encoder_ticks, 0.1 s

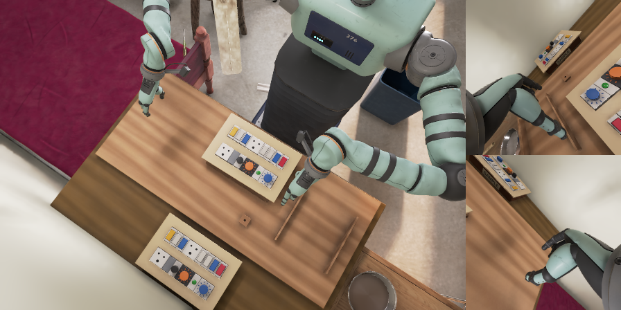R joints 53 88 -42 113 89 -74 66, 512 -352 170, 0 0 -100, 100 0 0, 36, tips 13 6 104, 13 72 105, 5 36 63. L joints 82 58 -65 119 86 -101 111, 499 120 170, 1 -1 -100, -100 1 -1, 61, tips 12 11 103, 13 -89 104, 5 -37 62. Torso joints 254. Base. Camera 708 57 1107, -20 -13 -97, -55 83 0
2650,3050,1573,3332,3063,1212,2794,36,13,6,104,13,72,105,5,36,63,2976,2705,1313,3406,3027,898,3308,61,12,11,103,13,-89,104,5,-37,62,254,0,0,2048

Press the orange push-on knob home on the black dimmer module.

2650,3049,1573,3332,3062,1211,2795,36,13,6,104,13,72,105,5,36,63,2923,2803,1349,3423,3016,966,3209,61,12,11,103,12,-89,104,6,-37,62,254,0,0,2048
